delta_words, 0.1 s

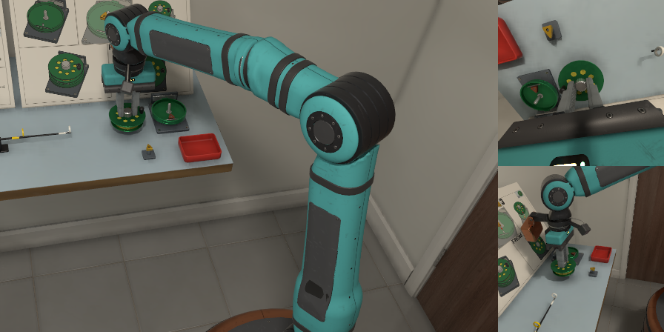R -126 970 1109, 0 100 0, -95 0 -32, 21. Camera 1030, 12 70 70, 99 -16 0

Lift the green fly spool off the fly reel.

R left 2 down 17 near 2 tipaway 0 close 21
